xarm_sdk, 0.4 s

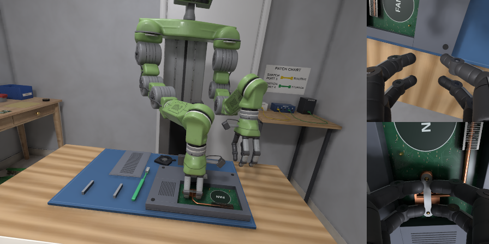R 590 18 20, 1 2 -100, 99 -14 1, 6, tips 19 -12 129, 18 10 129, -18 11 130, -18 -12 130. L 521 197 111, 15 0 -99, -99 -6 -15, 33, tips 18 24 147, 18 -24 146, -18 -24 146, -18 24 147. Base. Camera 1090 -68 426, -95 7 -31, 5 100 7
right.set_servo_cartesian([590.1, 17.9, 19.8, 179.3, -1.3, 82.0])
right.set_gripper_position(42)
right.move_thumb(18.5, -11.9, 128.9)
right.move_index(18.4, 10.4, 129.4)
right.move_middle(-18.4, 11.2, 129.8)
right.move_ring(-18.4, -11.6, 129.9)
left.set_servo_cartesian([520.9, 196.7, 111.5, -171.5, -0.4, -86.6])
left.set_gripper_position(219)
left.move_thumb(18.5, 24.1, 146.8)
left.move_index(18.4, -24.4, 146.4)
left.move_middle(-18.4, -24.0, 146.4)
left.move_ring(-18.4, 24.0, 146.7)
base.move(0.0, 0.0, 0.0)

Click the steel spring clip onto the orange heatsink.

right.set_servo_cartesian([589.1, 16.4, 18.8, 180.1, -0.6, 81.9])
right.set_gripper_position(46)
right.move_thumb(18.5, -11.9, 129.8)
right.move_index(18.4, 11.4, 129.5)
right.move_middle(-18.4, 12.2, 130.0)
right.move_ring(-18.4, -12.5, 130.1)
left.set_servo_cartesian([522.2, 192.7, 108.6, -171.6, -0.5, -88.6])
left.set_gripper_position(417)
left.move_thumb(18.5, 41.1, 146.8)
left.move_index(18.4, -41.3, 146.5)
left.move_middle(-18.4, -40.9, 146.4)
left.move_ring(-18.4, 40.9, 146.7)
base.move(0.1, 0.0, 0.0)
